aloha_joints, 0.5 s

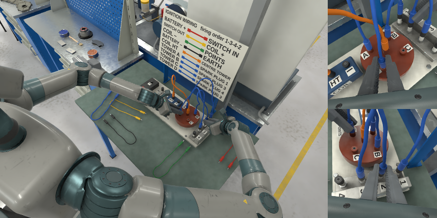R joints 51 59 -69 88 103 -38 -46, 681 -319 99, 42 58 -70, 82 -57 1, 14. L joints 66 12 -94 91 31 -49 52, 667 -159 97, 51 -50 -70, -71 -70 -1, 14. Torso joints 856. Base. Camera 31 -410 1005, 53 30 -80, 49 -87 1
[1.158, 0.207, -1.641, 1.597, 0.543, -0.853, 0.909, 0.11, 0.897, 1.034, -1.203, 1.539, 1.794, -0.671, -0.805, 0.11, 0.856, 0.000, 0.000, 0.000]

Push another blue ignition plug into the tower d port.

[1.167, 0.207, -1.642, 1.601, 0.564, -0.864, 0.903, 0.00, 0.910, 1.035, -1.209, 1.547, 1.776, -0.684, -0.778, 0.00, 0.855, 0.000, 0.000, 0.000]
